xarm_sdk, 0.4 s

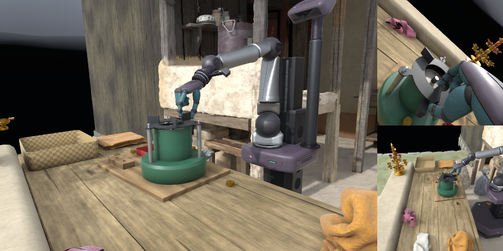R 541 -24 212, 24 1 -97, 97 5 24, 25, tips 15 19 124, 15 73 125, 6 45 63, -10 43 56, -22 42 51. Base. Camera 1136 675 347, -64 -74 -19, -75 66 -4
arm.set_servo_cartesian([541.4, -23.9, 212.4, 165.9, -0.1, 92.8])
arm.set_gripper_position(225)
arm.move_thumb(15.4, 18.8, 124.2)
arm.move_index(14.8, 73.0, 125.4)
arm.move_middle(6.3, 45.3, 62.8)
arm.move_ring(-9.9, 43.1, 55.6)
arm.move_little(-21.8, 41.6, 50.6)
base.move(0.0, 0.0, 0.0)

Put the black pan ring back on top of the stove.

arm.set_servo_cartesian([542.2, -23.9, 213.5, 165.8, 0.0, 92.8])
arm.set_gripper_position(107)
arm.move_thumb(15.0, 17.8, 124.1)
arm.move_index(15.0, 74.1, 125.4)
arm.move_middle(6.3, 44.9, 63.2)
arm.move_ring(-10.1, 43.3, 55.5)
arm.move_little(-21.3, 41.1, 50.9)
base.move(-0.1, 0.0, 0.0)
